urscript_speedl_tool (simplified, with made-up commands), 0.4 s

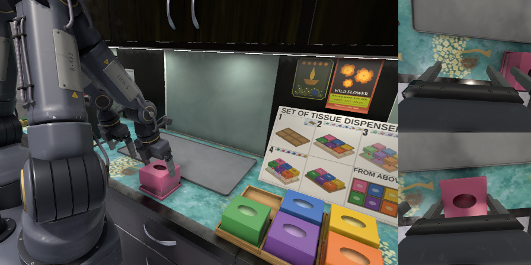R -122 386 644, 17 96 20, 84 -4 -54, 100. L -281 372 747, 15 96 23, 84 0 -54, 110. Base. Camera 462, 1 36 93, 100 -3 0

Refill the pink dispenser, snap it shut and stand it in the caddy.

right: speedl(in_tool([-0.002, -0.005, 0.028, 0.00, -0.01, 0.00]), a=5)
right: rq_move(56)
left: speedl(in_tool([0.000, 0.000, 0.000, 0.00, 0.00, 0.00]), a=5)
left: rq_move(0)
set_base([0.000, 0.000, 0.000])
